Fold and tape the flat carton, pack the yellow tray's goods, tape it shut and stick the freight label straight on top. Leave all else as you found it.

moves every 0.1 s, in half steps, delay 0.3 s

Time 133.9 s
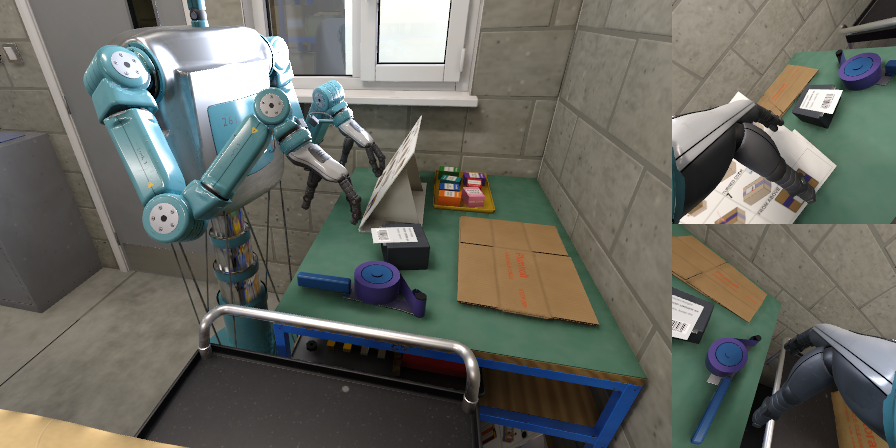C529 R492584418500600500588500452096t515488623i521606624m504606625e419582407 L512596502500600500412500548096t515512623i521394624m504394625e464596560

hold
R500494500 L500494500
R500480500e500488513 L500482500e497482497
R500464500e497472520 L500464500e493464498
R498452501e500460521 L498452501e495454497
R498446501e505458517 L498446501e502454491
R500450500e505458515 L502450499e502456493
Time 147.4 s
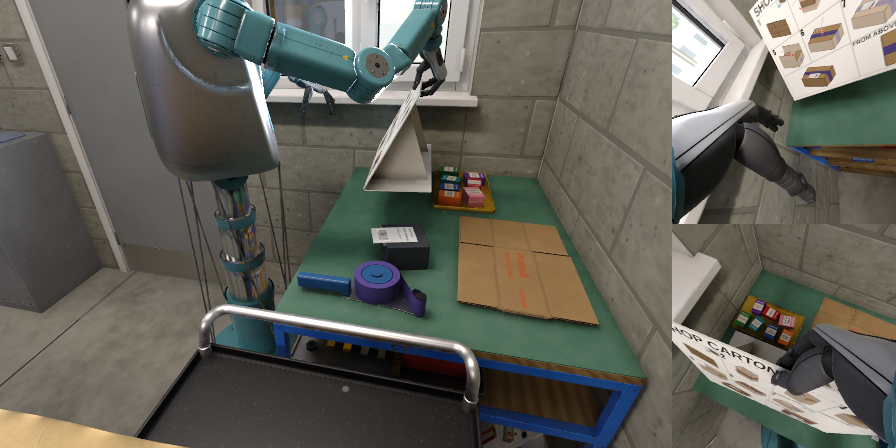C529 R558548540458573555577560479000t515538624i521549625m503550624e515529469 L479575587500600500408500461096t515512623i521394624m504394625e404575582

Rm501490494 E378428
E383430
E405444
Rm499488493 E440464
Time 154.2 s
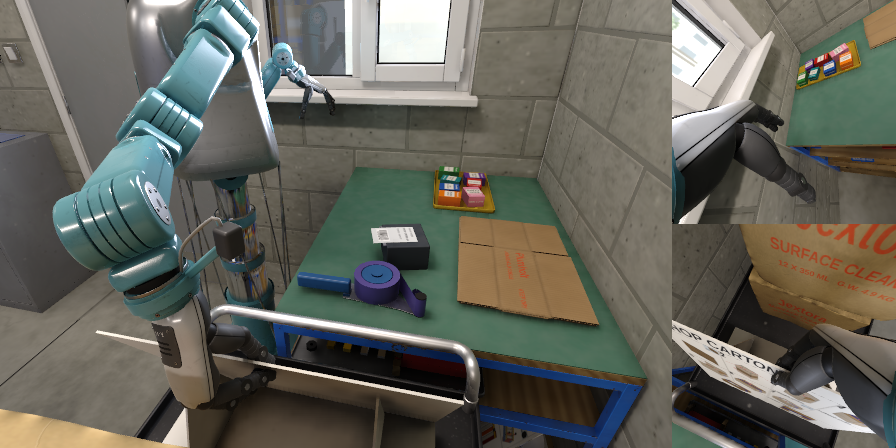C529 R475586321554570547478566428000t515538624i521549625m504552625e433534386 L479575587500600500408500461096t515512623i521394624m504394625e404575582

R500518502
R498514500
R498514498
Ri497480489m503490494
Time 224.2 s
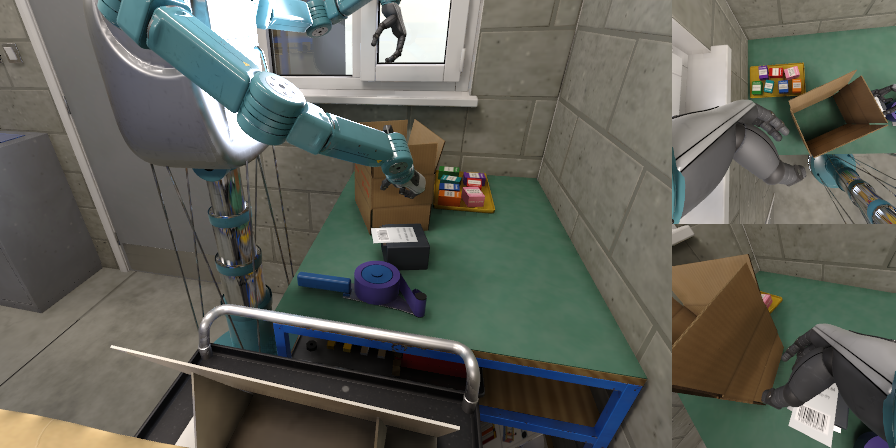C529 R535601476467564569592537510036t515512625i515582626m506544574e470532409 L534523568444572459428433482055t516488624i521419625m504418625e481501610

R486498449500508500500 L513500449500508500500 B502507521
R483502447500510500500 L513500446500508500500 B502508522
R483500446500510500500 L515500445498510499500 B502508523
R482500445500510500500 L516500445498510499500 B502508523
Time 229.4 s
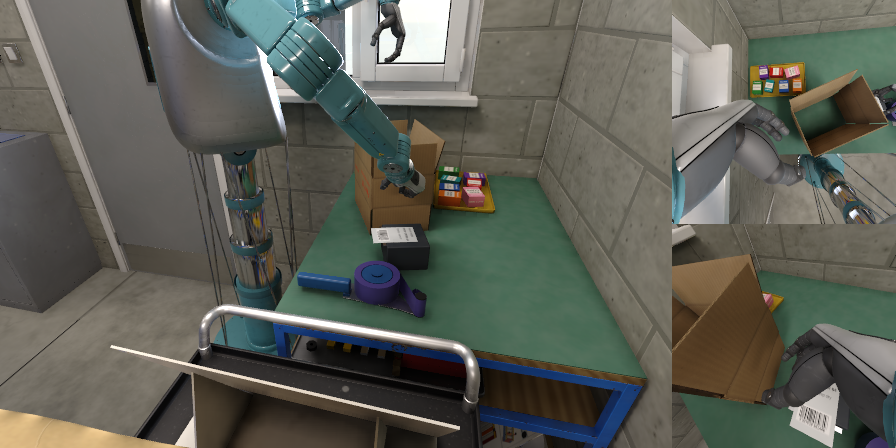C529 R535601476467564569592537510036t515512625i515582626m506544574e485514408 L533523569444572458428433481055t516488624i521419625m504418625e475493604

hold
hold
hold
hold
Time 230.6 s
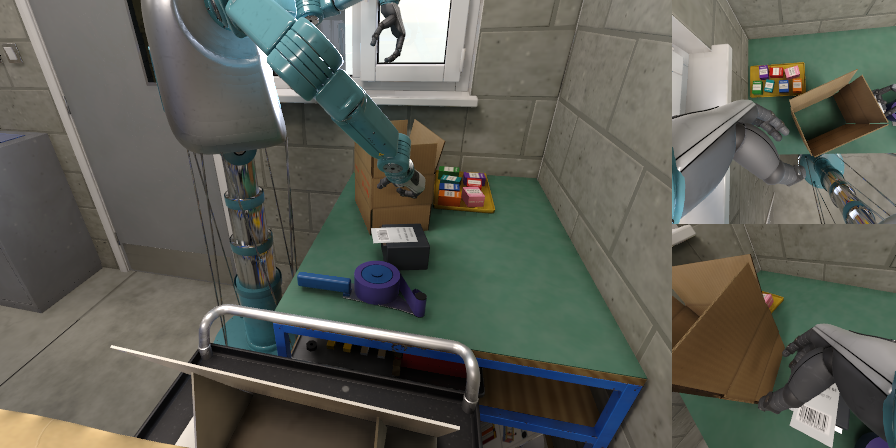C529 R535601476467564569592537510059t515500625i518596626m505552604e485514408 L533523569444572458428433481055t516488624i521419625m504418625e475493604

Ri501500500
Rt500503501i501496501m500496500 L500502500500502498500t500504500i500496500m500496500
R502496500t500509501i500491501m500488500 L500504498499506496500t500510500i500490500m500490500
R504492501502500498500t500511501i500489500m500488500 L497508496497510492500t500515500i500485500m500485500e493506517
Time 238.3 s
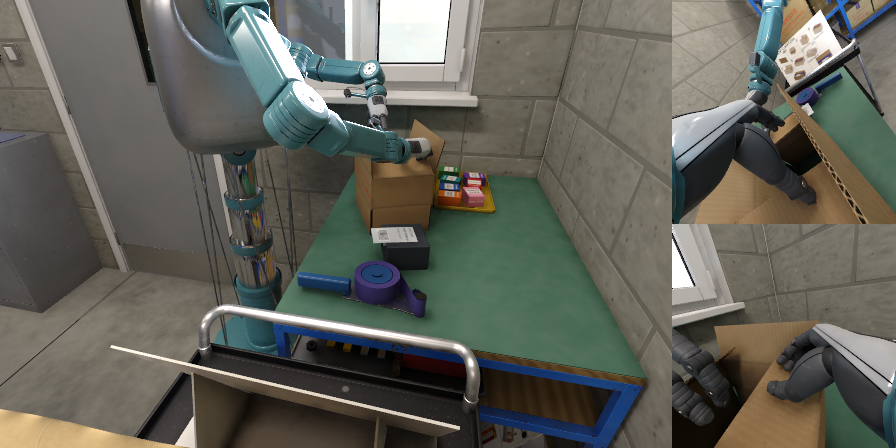C529 R549590509501558581598483512029t515525625i521570625m504569625e479538420 L527586528502599486486514598096t515514622i521396625m504394625e465532594

R499512494500498498500t497497500e490510512 L503530491510500500500t500494501e507492470
Rt496497500e496502503 L501516496
hold
Rt497498500
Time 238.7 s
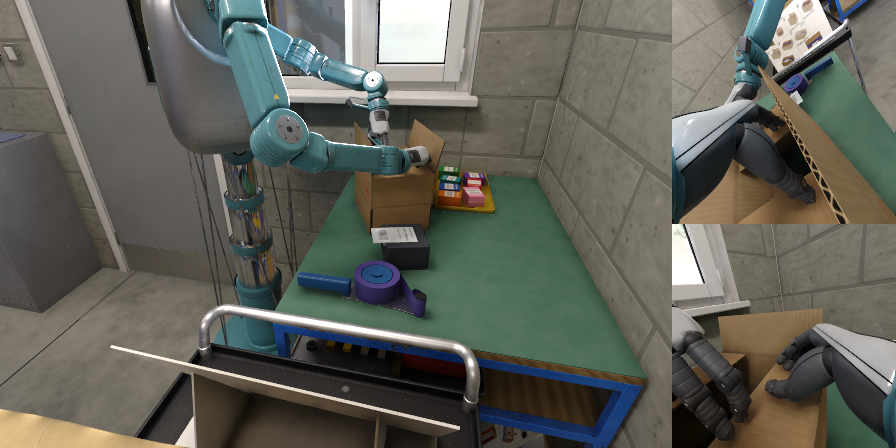C529 R549595509500558582596478515029t518525625i521570625m504569625e468551430 L527595525500600499486501599096t515512623i521396625m504394625e468528585

Rt497498500
Rt496498500
Lt500498500m499499500
R500498498
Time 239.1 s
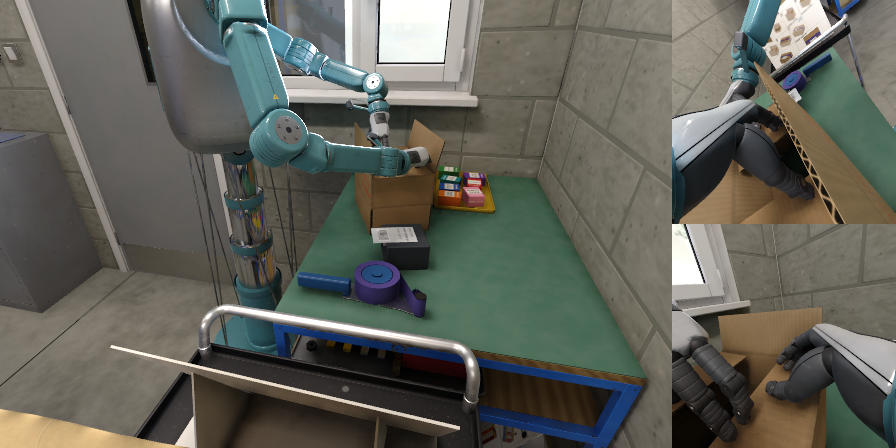C529 R549596509500558582596478516030t516524625i521570625m504569625e468551430 L528597525500600500486500599096t515509623i521396625m505394625e469528583

R502486500
R504466501500498498500
R509436505495492495500t500501500
R513414508491484493500t502502500
R520406509486476490500e579408450 Lt501498501
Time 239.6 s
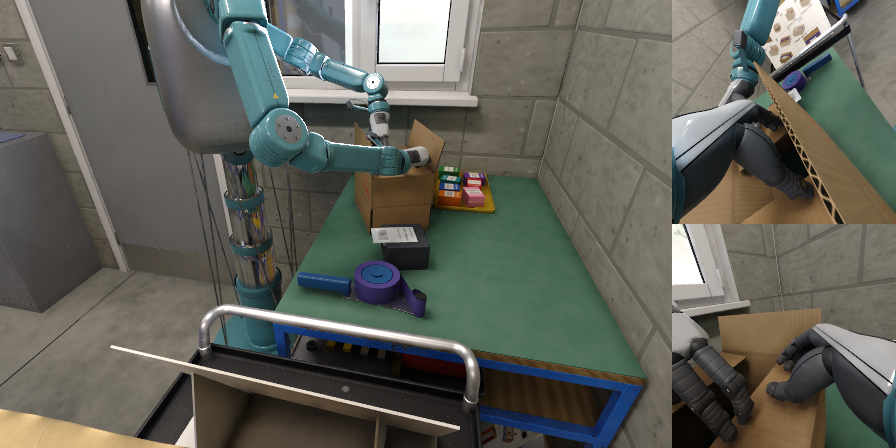C529 R549595508500558581596478515031t514523625i521570625m504569625e468550429 L528597525500600500486500599096t515509623i521396625m504394625e469528583

R522408512484472489500e574416469
R522414512482470487500e559436488
R522424512480470487500e545458503 Lt501498500m500499500
R523438514480470487500e539476516
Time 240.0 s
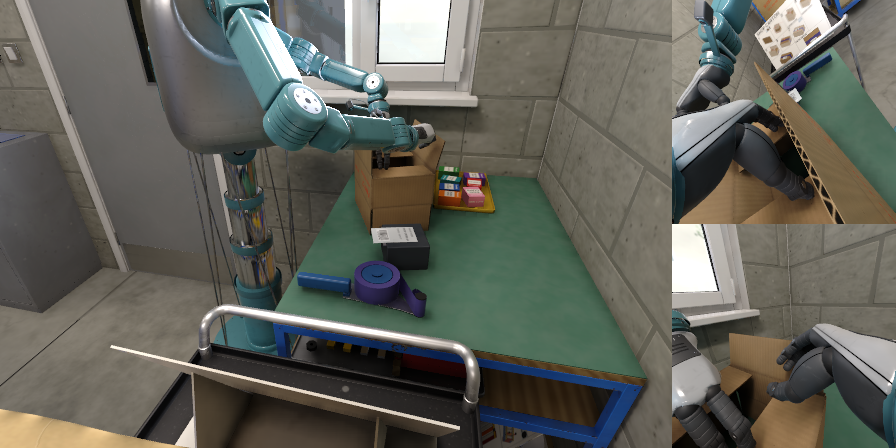C529 R551579510495563577593474527030t514524625i521570625m504569625e481536419 L528596525500600500486500599096t515509623i521396625m504394625e469528583

R525452514482472487500e539486524
R525464514481470485500
R523474514481470485500
R523482514482470487500
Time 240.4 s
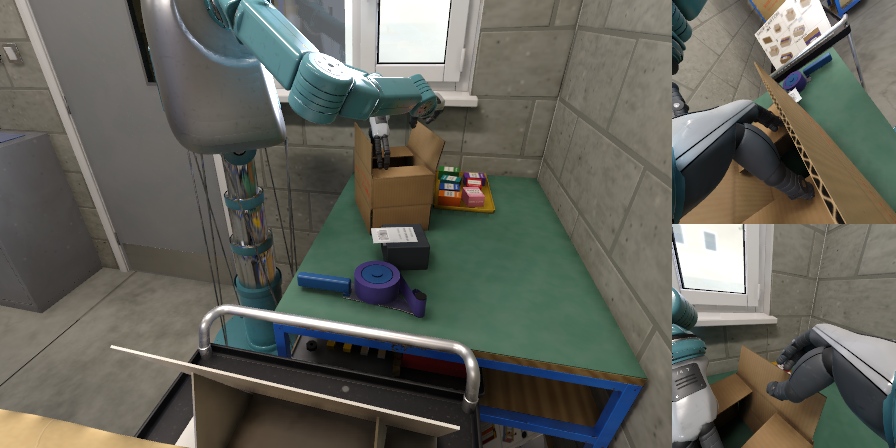C529 R556563512486575565582471550030t515524625i521570625m504569625e491526419 L528596525500600500486500599096t515509623i521396625m504394625e469528583

R523486514482472487500
R521488517482472487500
R521488517482470487500
R521492515481470485500
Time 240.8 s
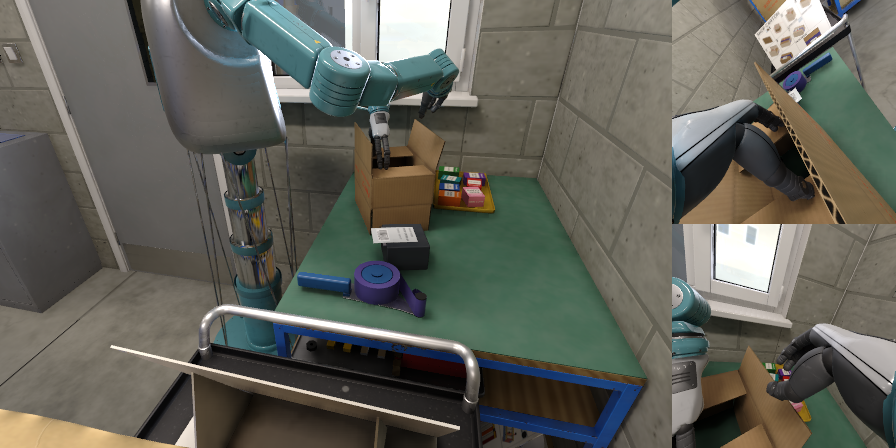C529 R560558514482584551566472570030t515524625i521570625m504569625e500525427 L528596525500600500486500599096t516509623i521396625m504394625e469528583

R523498514481472485500
R523508514480472487500
R521518515480470487500
R521534515481470485500
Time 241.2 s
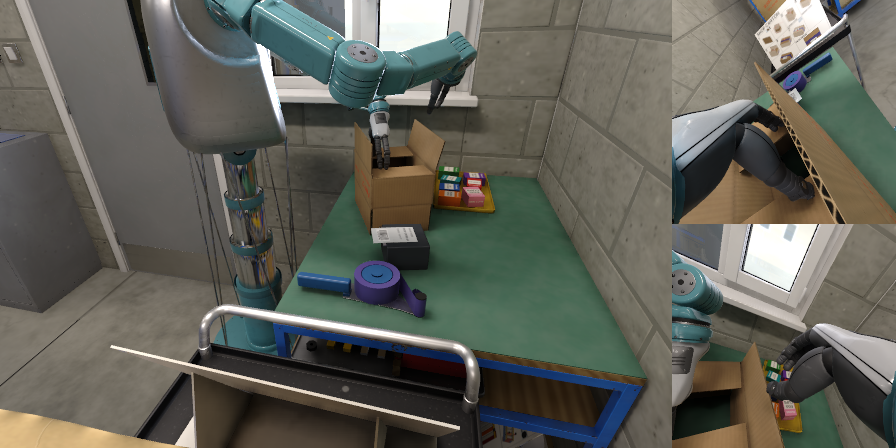C529 R565556517482592535546477586030t515524625i521570625m504569625e508523436 L528596525500600500486500599096t516509623i521396625m504394625e469528583

R521548515481472485500
R519558515479472485500
R516562513482472487500
R506560511484476489500
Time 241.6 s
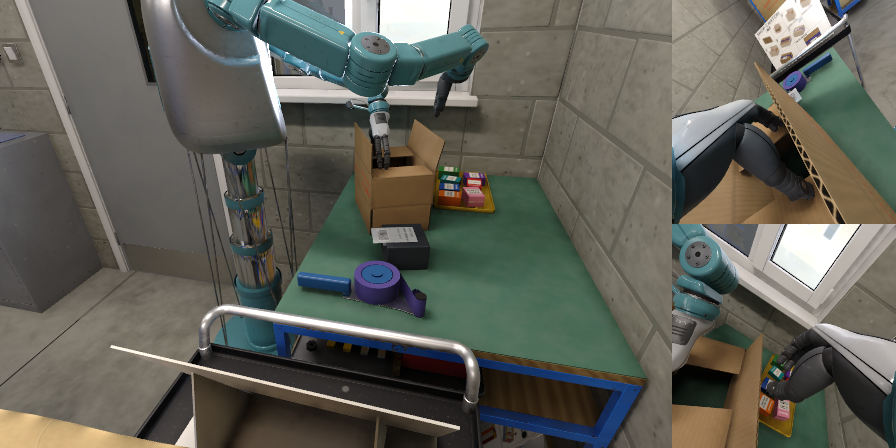C529 R569560520485597518524486596030t515524625i521570625m504569625e514520448 L528596525500600500486500599096t516509623i521396625m504394625e469528583

R491550506488482492500
R469532499493490495500
R454520493
R446512491
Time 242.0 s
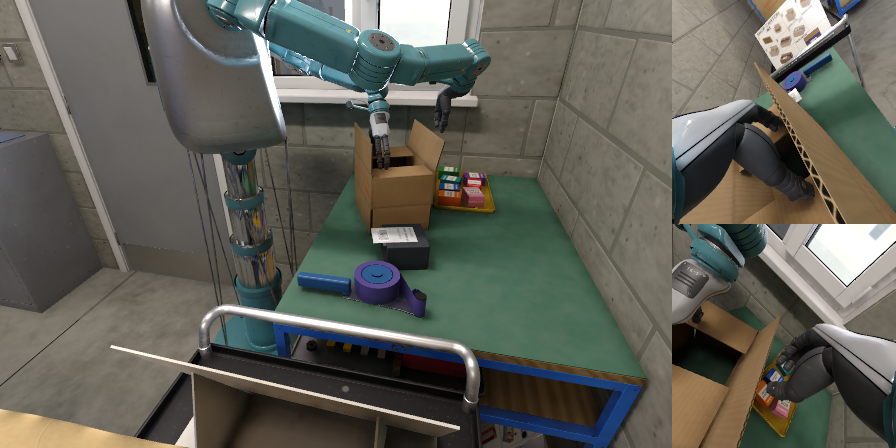C529 R572572522492600503504497600030t515524625i521570625m504569625e517520461 L528596525500600500486500599096t516509623i521396625m504394625e469528583

R446514491502500500500e478516441
R448522493504500501500t502500500
R450532492
R456542493502498502500i501500500
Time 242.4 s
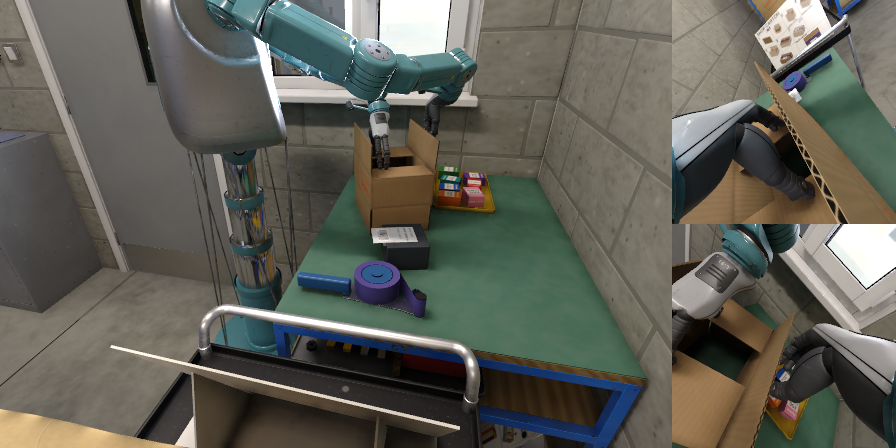C529 R564577521495600499500501600030t514524625i521570625m504569625e514524455 L528596524500600500486500599096t517509623i521396625m504394625e469528583

R463550494502496502500 Lt498499500
R469554495502496502500t503499500
R471554495500496502500
R471552495500496502500i501500501 Lt498499500
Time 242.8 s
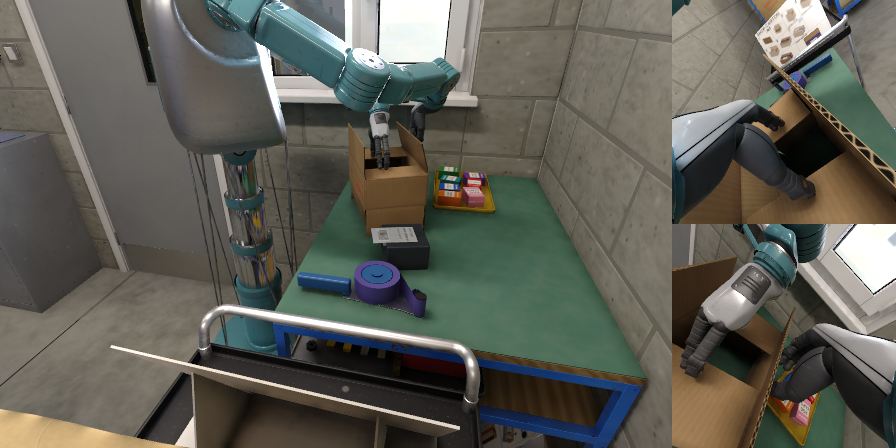C529 R555583520495600502499498600029t514525624i521569625m504569625e509528446 L528596524500600500486500599096t517508623i521396625m504393625e469528583

R473550494500498500500 Lm499501501
R481540497502498500500t504498501 Lt498499500
R488530498t505498501
Rt507497501 Lm499502500
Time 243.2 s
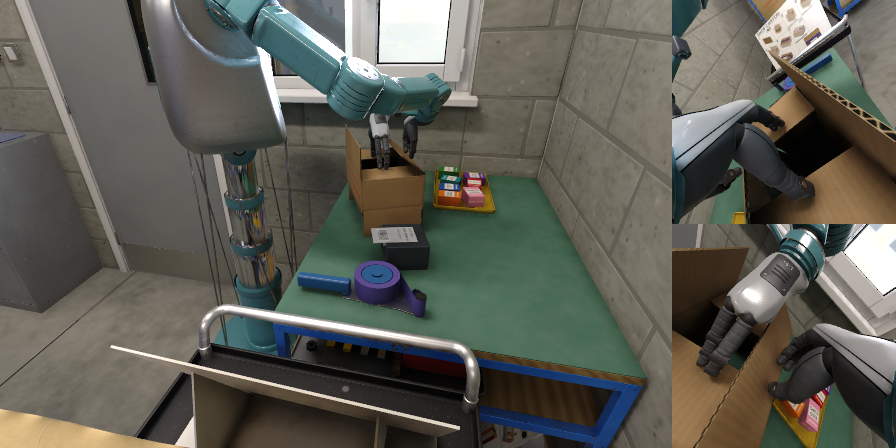C529 R550590519496600504497496600029t513525624i521569625m504569625e506532444 L528596524500600500486500599096t516508623i521396625m504392625e469528583

hold
Rt508497501
Rt509497502
hold
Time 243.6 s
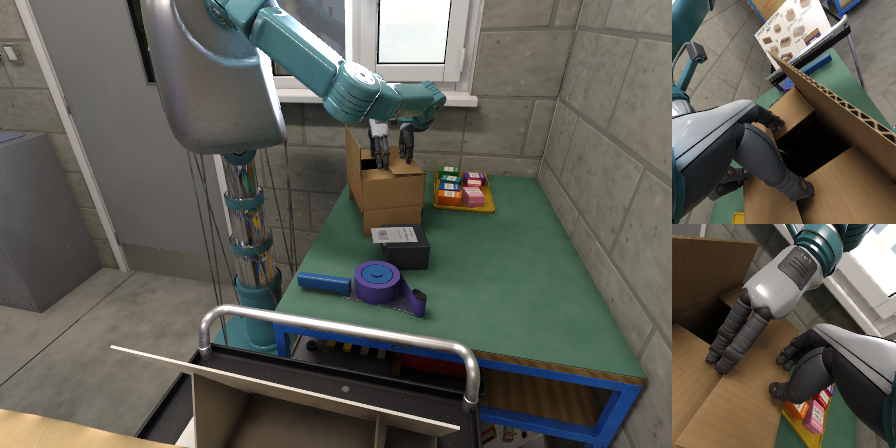C529 R548593519497600504496496600029t512525624i521569626m504569625e505533444 L527597524500600500486500599096t516508623i521396625m504393626e469528583

Rt510497502
Rt510497501 Lm499502500
hold
hold
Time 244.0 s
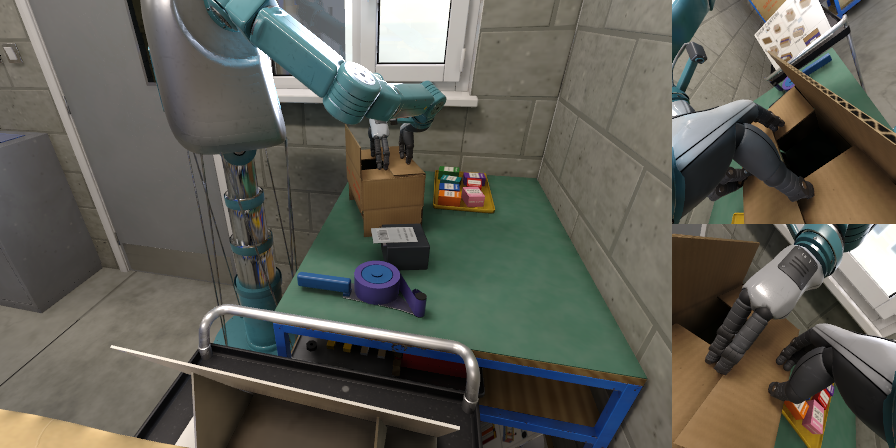C529 R548594519497600504496496600029t513525624i521569626m504569625e505533444 L527597524500600500486500599096t516508623i521396625m504393625e469528583

Rt506496501
Rt506496501
Rt506496500
Rt505496500
hold
